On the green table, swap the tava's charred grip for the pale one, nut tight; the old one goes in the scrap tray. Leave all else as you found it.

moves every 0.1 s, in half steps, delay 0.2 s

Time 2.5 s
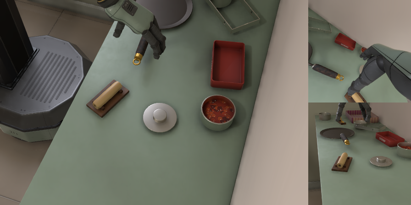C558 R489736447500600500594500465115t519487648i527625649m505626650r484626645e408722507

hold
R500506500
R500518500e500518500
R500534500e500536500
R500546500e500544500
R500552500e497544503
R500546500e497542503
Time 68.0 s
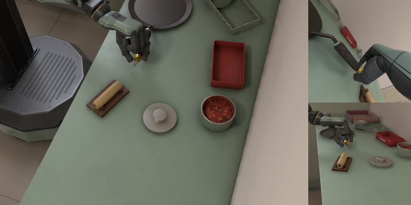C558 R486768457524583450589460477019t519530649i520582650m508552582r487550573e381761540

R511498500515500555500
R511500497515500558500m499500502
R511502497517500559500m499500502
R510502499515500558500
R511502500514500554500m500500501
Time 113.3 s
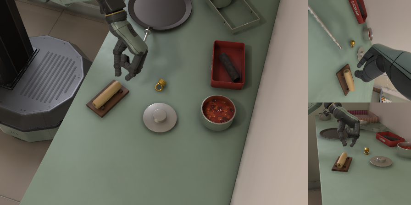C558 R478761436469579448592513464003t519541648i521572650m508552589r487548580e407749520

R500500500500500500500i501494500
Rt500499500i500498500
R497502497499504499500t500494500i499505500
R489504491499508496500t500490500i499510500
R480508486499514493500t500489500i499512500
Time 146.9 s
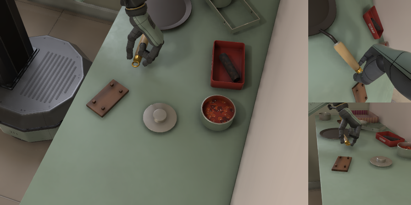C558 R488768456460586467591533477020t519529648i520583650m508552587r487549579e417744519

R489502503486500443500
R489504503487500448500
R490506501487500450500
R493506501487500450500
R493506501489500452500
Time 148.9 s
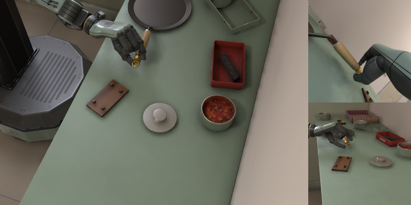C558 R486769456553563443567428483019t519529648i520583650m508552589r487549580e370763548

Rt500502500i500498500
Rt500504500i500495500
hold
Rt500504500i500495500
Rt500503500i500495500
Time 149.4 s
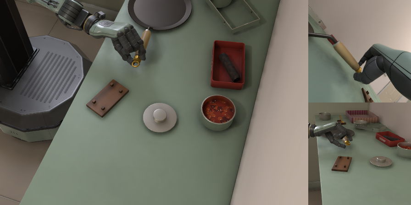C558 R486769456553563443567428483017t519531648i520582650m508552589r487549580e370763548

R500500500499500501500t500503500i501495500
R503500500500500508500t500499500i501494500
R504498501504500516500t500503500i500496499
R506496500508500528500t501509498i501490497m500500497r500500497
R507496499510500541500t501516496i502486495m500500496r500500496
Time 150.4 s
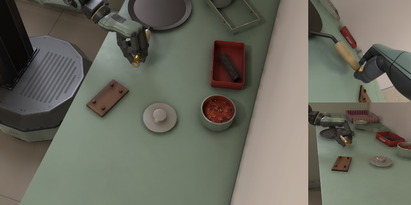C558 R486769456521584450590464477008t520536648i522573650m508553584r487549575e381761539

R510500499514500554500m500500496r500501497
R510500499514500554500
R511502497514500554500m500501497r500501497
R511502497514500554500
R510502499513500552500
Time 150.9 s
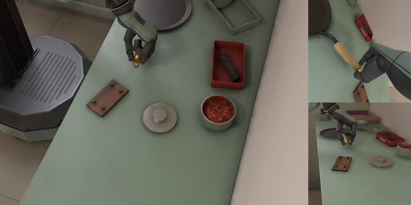C558 R487769456478590462596514475008t520536648i522573650m508553578r487550570e405752525

R510504499513500550500m500501499r500501499
R508504500511500545500
R508504500510500541500
R507504499510500535500
R506504500507500530500
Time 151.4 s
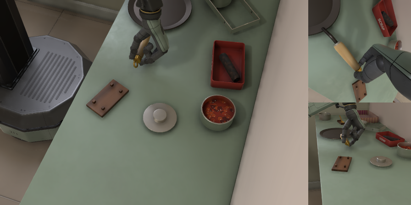C558 R488769456438573472578559480009t520536648i522573650m508555576r487551568e428735515

R504502501506498525500
R506502500506498525500
R506504500507500524500
R504502501506500520500
R501500501504500513500
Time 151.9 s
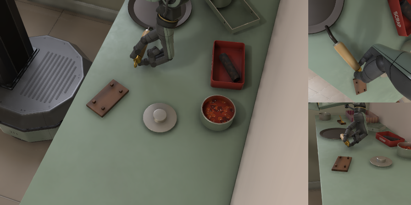C558 R488769456421556476560578484009t520536648i522573650m508555576r487551568e441719510

hold
R500500500500500500500
hold
hold
hold
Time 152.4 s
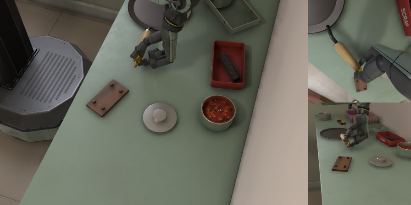C558 R488769456415548478551585487008t520537648i522574650m508555576r487551568e447709508

Rt501513497i501487496
Rt500505499i500495499
R501498501t500499500i501500500
Ri500501500
hold
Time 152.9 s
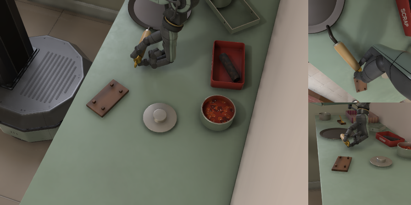C558 R488769456415548478551585487010t520536649i521574650m508555576r487551568e447709508

Rt500499500i500500499
Rt500497500i500502500
Rt500494500i499507500m500500502r500499503
Ri499508500m500498508r500499506
Rt500498500i499505500m500499505r500499506
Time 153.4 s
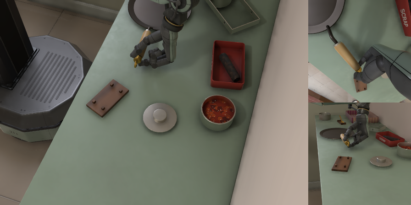C558 R488769456415548478551585487014t520533649i521577650m508555576r487551568e447709508

Ri499501500m500499508r500499507
Rm500500506r500499506
Rm500500506r500499504
Rr500499502
Rm500500502
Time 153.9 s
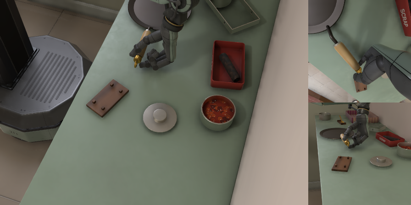C558 R488769456415548478551585487020t519530649i520584650m508552587r487549578e447709508

R499500501499500493500
R497498500496500484500
R494498500496500479500
R494496500494500475500
R496496501494500475500
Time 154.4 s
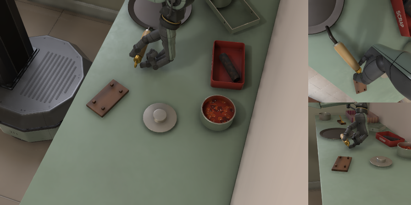C558 R489769456418553477556581485019t519530649i520584650m508552589r487548579e443715509

R496496501493500476500
R496498501493500473500
R494498500492500466500
R492496500492500463500
R490496501490500459500
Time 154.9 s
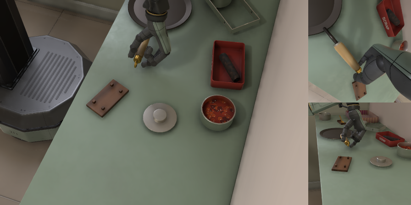C558 R488769456434570473575563481019t520530649i520584650m508552589r487548579e432731514

R490496501487502453500
R490498501487502448500
R489500503486500443500
R487500501485500442500
R487502501486500443500
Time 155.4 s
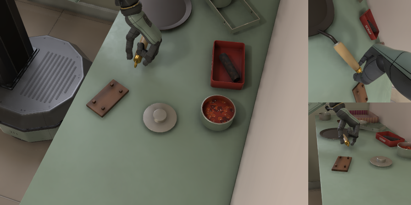C558 R487768456473589463595519476019t519530649i520584650m508552589r487548579e413747521

R489504503487500448500
R490504501487500450500
R493504501487500450500
R493506501489500452500
R493508501489500455500
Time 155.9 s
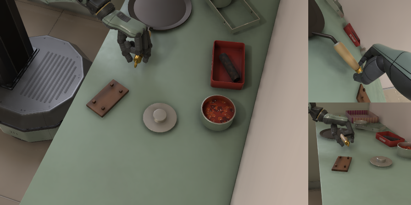C558 R486768456514587453593472476019t520530649i520584650m508552589r487548579e387760535

R493510501489500455500
R493510501489500460500
R494508500493500470500
R499506499496500482500
R500504497
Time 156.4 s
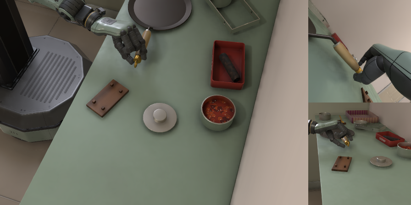C558 R486768457549567444571432482019t520530649i520584650m508552589r487548579e372763547

hold
R500502500500500500500
hold
hold
hold
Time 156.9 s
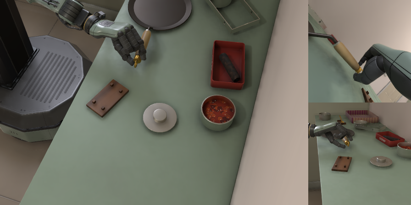C558 R486769456553563443567428483019t520530649i520583650m508552589r487548579e370763548

hold
hold
hold
Rt500502500i500496500
R503500500t500504500i501494500
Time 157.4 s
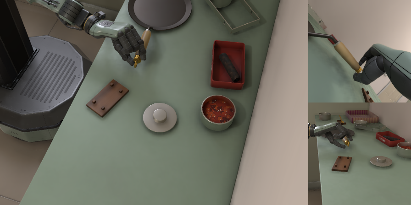C558 R486769456552563443567428483019t520530649i520583650m508552589r487548579e370763548

Rt500504500i501493500
Rt500504500i501494500
Rt500504500i501494500
Rt500504500i500498499
R501498501501498507500t500503499i500495498
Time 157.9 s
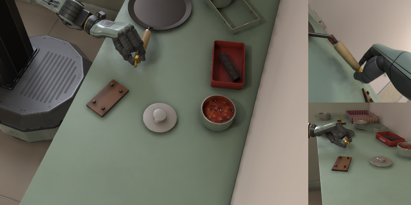C558 R486769456553563443567428483011t520534649i521576651m508552589r487548579e370763548

R504498501504498516500t500509498i501489497m500500497r500501497
R506494500507500530500t502514496i503483495m500500496r500500496
R507494499508500540500t502516495i503484495m500500496
R507494499510502544500t502517495i503484495m500500496r500500497
R507494499511502545500m500500496r500500497
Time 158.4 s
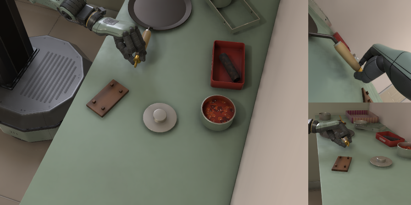C558 R487769456542573446578441481009t520535649i521573650m508553586r487549576e373763546

R507494499513500547500m500500496r500500497
R508494497513500550500m500500496r500501497
R510496499513500552500m500500496r500501497
R510496499514500554500
R510498499514500554500m500501497r500501497
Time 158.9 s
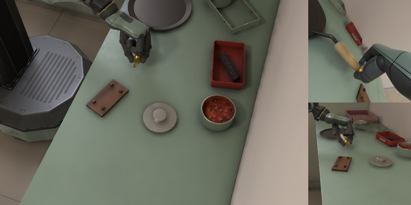C558 R487769456505589455595483476008t520536648i522573650m508553580r487549571e390759533

R511498500514500554500
R511500500513500552500
R510500499513500552500r499501499
R510500499513498550500
R510502499511500545500
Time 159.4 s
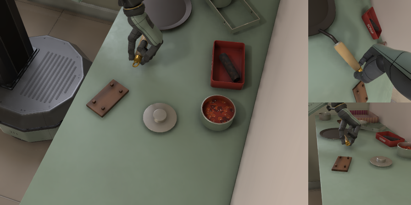C558 R488769456460585466591534476009t520536648i522573650m508554576r487550568e415746520

R508502500510500541500
R506502500508500537500
R506502500507500530500
R506500500506500525500
R504502501507498524500
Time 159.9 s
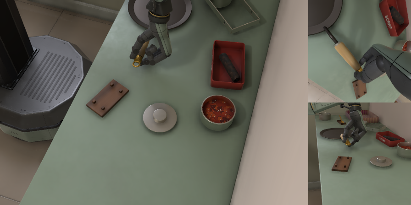C558 R488769456428565475569570482008t520536648i522573650m508554576r486551567e434728513

R504502501507498524500
R503502500506500520500
R501500501504500513500
hold
R500498500500500500500
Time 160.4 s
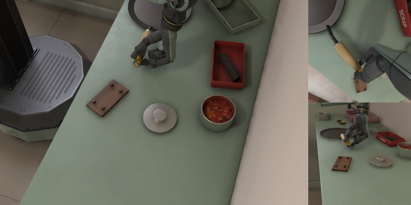C558 R488769456416549478552584487008t520537648i522573650m508554576r486551567e445712509

hold
Rt503515496
hold
hold
hold
hold
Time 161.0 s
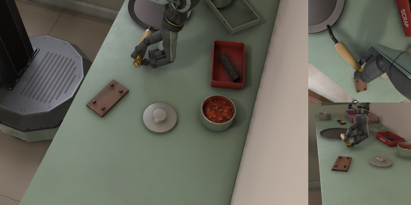C558 R488769456415548478551585487008t520537648i522574650m508554576r486551567e447709508

R501496501
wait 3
Rt501508498i500490497
Rt500501500i500499500
Rt500499500i501500500
R499498501499500499500i501500500
R497498500497500492500t500499500
R497498500496500484500t500499500i499500499
R496496501494500477500t500495500i499503499
R496496501494500475500t500493500i498507499m500499506r500498505
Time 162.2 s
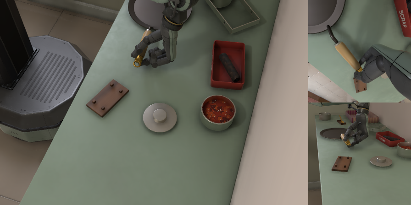C558 R489769456416549478553584487011t520536648i522577651m508554576r486551567e445712509

R494496500494500475500t500495500i498507499m500498509r501497508
R494496500493500476500i499503500m500498509r501497508
R496498501492500472500m500500503r500499506
R494496500492502466500m500500503r500500504
R493496501492500463500i500499500m500500503
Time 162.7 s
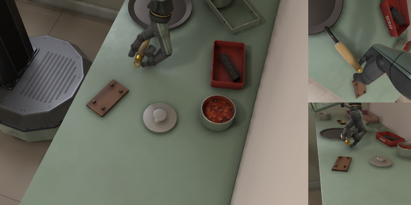C558 R488768456429566474570569482020t520530648i520584650m508552583r486548574e434728513

R492496500490500459500i500499500m500500503
R490498501489500452500m500501502r500500501
R489498503487500445500
R487500501486500443500
R487500501486500443500
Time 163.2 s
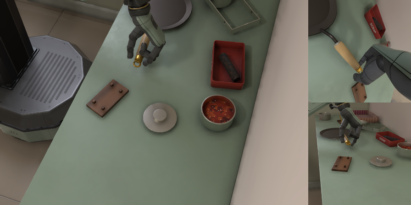C558 R488768456461586466592533477019t520529648i520584650m508552588r487548579e417744519

R489502503487500445500
R490504504487500445500
R490504501489500449500
R492506500489500452500
R493508501487500453500
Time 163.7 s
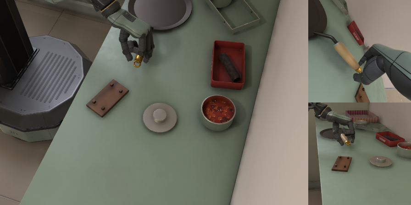C558 R487768456504589456596484476020t520529648i520583650m508552589r487548580e391759533

R493508501489500455500
R493508501489500455500
R494508500490500462500
R496510499493502473500
R499508499496502484500
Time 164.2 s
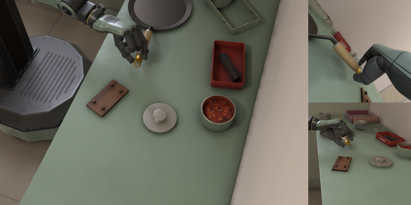C558 R486768457544571446576438481020t520529648i520583650m508552589r487548580e373763545

hold
hold
hold
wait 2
R500502500
hold
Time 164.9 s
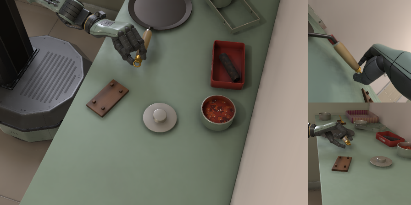C558 R486768456552563443567428483020t520529648i520583650m508552589r487548580e370763548

hold
R503500500500498500500t500499501i500499500
R506500500t500503500i500496500
Rt500504500i500495500
Rt500505500i501495500
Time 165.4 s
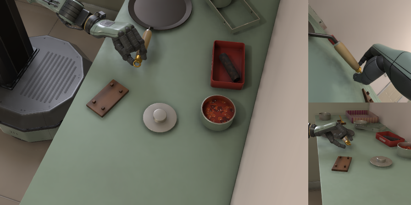C558 R486769456553563443567428483020t520529649i520583650m508552589r487548580e370763548

Rt500504500i501495500
Rt500504500i501495500
R503500500501498507500t500504500i500495500
R506498500504498516500t500501500i499500500
R506496500507500530500t500505499i501493498r500500499
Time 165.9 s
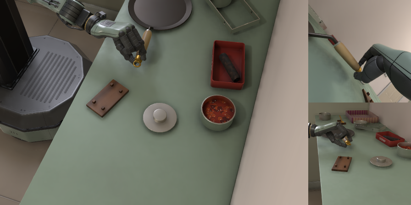C558 R487769456553563443568428483011t520535649i521577650m508552589r487548580e371763548

R507496499508500540500t501511497i502487496m500500496r500500497
R506494497510502544500t502516495i503483494r500500496
R506494497511502545500t501516495i502485495m500500496r500500496
R507494499511500548500t501516495i503484495m500500496r500500497
R508494497513500550500m500500496r500500497
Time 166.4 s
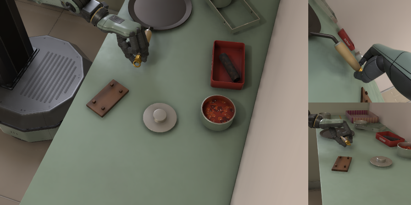C558 R487769456529581449587455479008t520536648i521573650m508553586r487548576e378762541

R510494499514500551500m500500496r500501497
R510496499513500552500
R513498499511500554500i501485495m500500496r500501497
R511498500513500555500
R511498500514500554500m500501497r500501497
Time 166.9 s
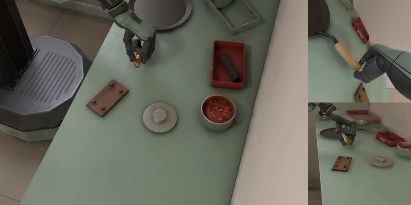C558 R488769456487590459597503476007t521536648i522573650m508553580r487549572e400755527

R510500499513500552500
R510500499513500550500
R508500500511500545500m500501499r500502499
R508500500510500541500
R507500499507500535500
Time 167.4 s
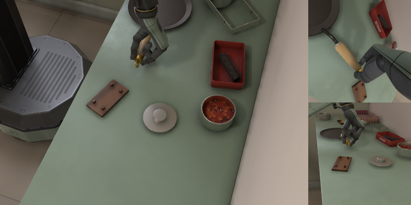C558 R489769456448580469585548479008t520537648i521573650m508554576r486550568e424739517

R506500500507500530500
R504502501506500525500
R503502500507500524500
R503500500506500523500
R503500500504498518500t501513497i502485496
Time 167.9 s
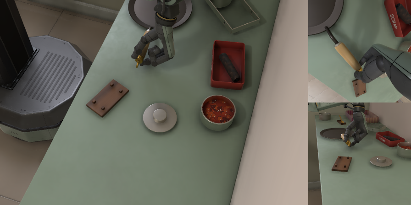C558 R489769456422558476563576484008t519537648i521574650m508555576r486552567e439722511

R503500500503498514500t502515496i503484495
R501498501501500507500t501513496i502485495
Rt501509498i502488497
Rt500505499i501492498
Rt501505499
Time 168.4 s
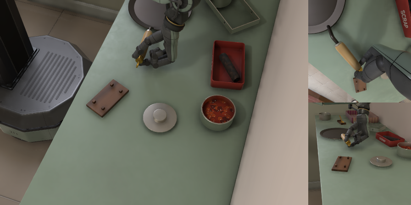C558 R489769456415548477551585487008t519538648i521575650m508555576r486552567e447708508

hold
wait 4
R499496501
hold
hold
hold
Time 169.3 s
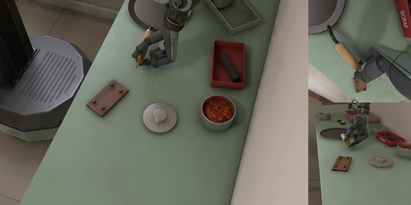C558 R489769456415548477552585487009t519537648i521575651m508555576r486552567e447709509

Rt501503499i501494498
Rt500501500i500499500
Rt500499500i500501500
hold
Rt500498500
Ri500500499
Rt500496500i499503499
Rt500494500i499507499m500499506r500498505
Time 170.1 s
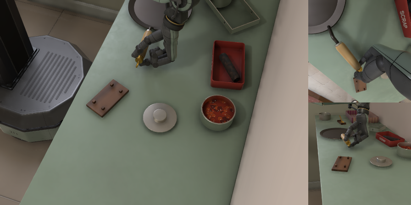C558 R489769456415548477552585487011t519536648i521578651m508555576r486552567e447709509

R500500500m500499507r500499506
Ri499502500m500500507r500499506
Ri500499500m499500507r500499506
Rm499500503r500498505
R500500500500500497500m500500503r500498504
